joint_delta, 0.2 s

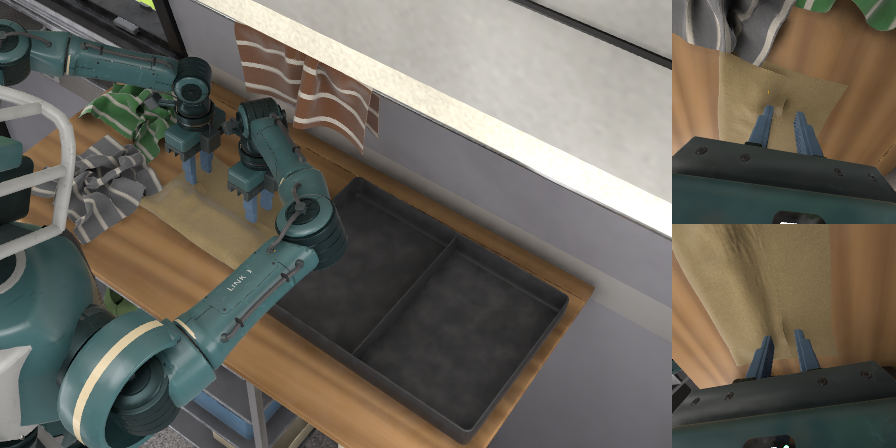R joints 98 10 -107 71 108 -81 -32, 505 -23 40, -10 0 -99, 99 -2 -10, 30. L joints 104 24 -115 81 111 -77 -40, 507 122 43, -10 0 -100, 100 -1 -10, 30. Torso joints 320. Base. Camera -255 -763 1290, 51 38 -78, 60 -80 0

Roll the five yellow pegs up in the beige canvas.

B500500500
